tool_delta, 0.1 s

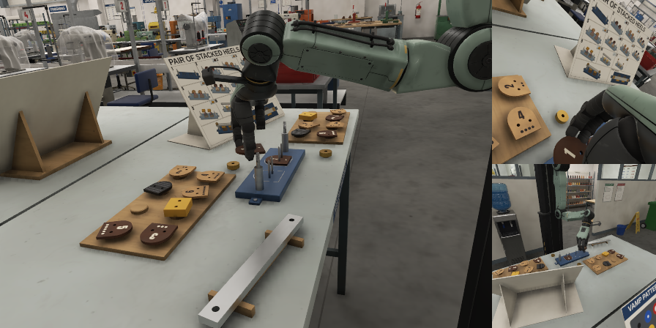R -18 269 767, -2 100 -1, -17 0 99, 50, tips 20 21 149, 30 88 150, 8 92 150, -13 51 67. Base. Camera 368, -3 38 93, 100 7 0

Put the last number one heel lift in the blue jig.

R474507502499498529485t501516498i499494499m500491498r500500500
